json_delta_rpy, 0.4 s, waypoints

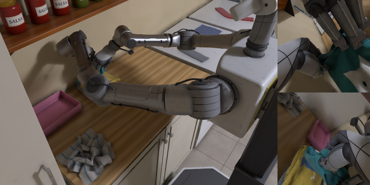R 723 154 158, 33 10 -94, 2 99 12, 3, tips 18 45 133, 20 64 135, 7 63 135, -11 58 131. L 833 152 157, 33 -13 -93, 2 99 -13, 0, tips 18 -47 132, 20 -65 136, 7 -63 135, -11 -56 132. Base. Camera -122 761 915, 51 -54 -67, -73 -68 0

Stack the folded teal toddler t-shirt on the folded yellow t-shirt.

{"right": {"position": {"x": 0.2, "y": -16.1, "z": -16.0}, "rotation": {"roll": -0.3, "pitch": 1.7, "yaw": 0.1}, "grip": 0.00, "thumb": {"thumb_x": 4.0, "thumb_y": 33.0, "thumb_z": -17.2}, "index": {"index_x": 1.9, "index_y": -22.4, "index_z": -9.5}, "middle": {"middle_x": -0.5, "middle_y": -11.8, "middle_z": -5.7}, "ring": {"ring_x": 0.0, "ring_y": -0.1, "ring_z": 0.2}}, "left": {"position": {"x": 1.1, "y": -15.4, "z": -15.7}, "rotation": {"roll": 2.8, "pitch": 1.1, "yaw": 0.0}, "thumb": {"thumb_x": 4.0, "thumb_y": -30.1, "thumb_z": -17.1}, "index": {"index_x": 1.1, "index_y": 25.3, "index_z": -10.7}, "middle": {"middle_x": -0.7, "middle_y": 11.1, "middle_z": -5.3}, "ring": {"ring_x": 0.0, "ring_y": 0.1, "ring_z": 0.0}}, "base": {"forward": 0.0, "left": -0.1, "turn_left": 0.0}}
